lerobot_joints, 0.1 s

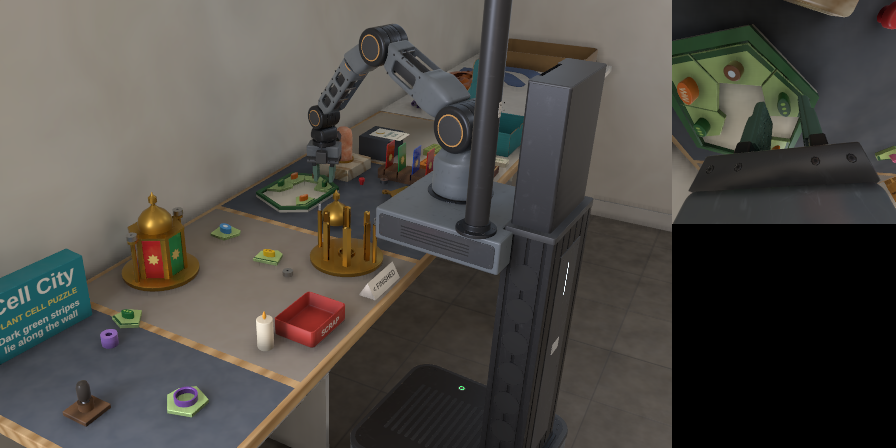R joints 14 57 84 0 38 51, 563 -128 848, 0 0 -100, -91 -42 0, 35. Torso joints 577. Base. Camera -621 1492 1693, 52 -73 -45, -82 -58 0
{"j1.pos": 14.3, "j2.pos": 57.4, "j3.pos": 84.4, "j4.pos": 0.1, "j5.pos": 38.3, "j6.pos": 50.6, "grip.pos": 37, "t1.pos": 576.8, "forward.pos": 0.0, "left.pos": 0.0, "turn_left.pos": 0.0}

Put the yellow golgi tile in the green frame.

{"j1.pos": 11.3, "j2.pos": 50.1, "j3.pos": 90.4, "j4.pos": 0.1, "j5.pos": 39.6, "j6.pos": 47.6, "grip.pos": 37, "t1.pos": 576.8, "forward.pos": 0.0, "left.pos": 0.0, "turn_left.pos": 0.0}
